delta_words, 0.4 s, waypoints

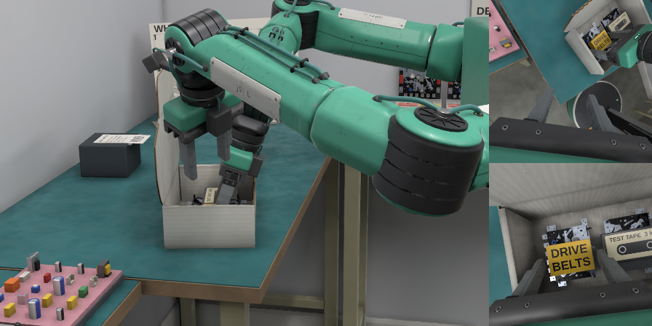R -55 473 1384, -34 94 2, 2 -1 100, 84. L -63 329 1175, 1 91 41, 75 -27 60, 54. Base. Camera 524, -1 27 96, 100 2 0

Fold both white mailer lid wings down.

R up 9 away 1 tipaway 0 L left 65 up 21 away 43 tipaway 16 cw 28 tipleft 19 close 14 B500500500
